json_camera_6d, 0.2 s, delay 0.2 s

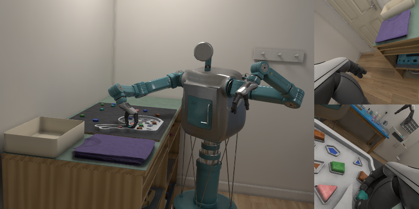R -152 123 1883, -5 98 20, 85 15 -51, 19, tips 15 28 125, 24 63 125, 6 62 125. L 402 23 1574, -5 98 21, 74 -10 66, 96, tips 15 12 123, 21 -106 124, 4 -106 125. Base. Camera 1406, 5 -98 -21
{"right": {"position": [-0.152, 0.123, 1.883], "rotation": [0.526, -0.142, 0.838, 0.849, 0.150, -0.507], "gripper": 0.019, "thumb": [0.015, 0.028, 0.125], "index": [0.024, 0.063, 0.125], "middle": [0.006, 0.062, 0.125]}, "left": {"position": [0.402, 0.023, 1.574], "rotation": [-0.666, -0.190, 0.721, 0.744, -0.099, 0.661], "gripper": 0.096, "thumb": [0.015, 0.012, 0.123], "index": [0.021, -0.106, 0.124], "middle": [0.004, -0.106, 0.125]}, "base": [0.000, 0.000, 0.000]}

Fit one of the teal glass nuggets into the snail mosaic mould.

{"right": {"position": [-0.153, 0.126, 1.884], "rotation": [0.527, -0.146, 0.837, 0.848, 0.153, -0.507], "gripper": 0.021, "thumb": [0.015, 0.027, 0.125], "index": [0.024, 0.064, 0.125], "middle": [0.006, 0.063, 0.125]}, "left": {"position": [0.402, 0.023, 1.573], "rotation": [-0.666, -0.190, 0.721, 0.744, -0.099, 0.661], "gripper": 0.096, "thumb": [0.015, 0.012, 0.123], "index": [0.021, -0.106, 0.124], "middle": [0.004, -0.106, 0.125]}, "base": [0.000, 0.000, 0.000]}
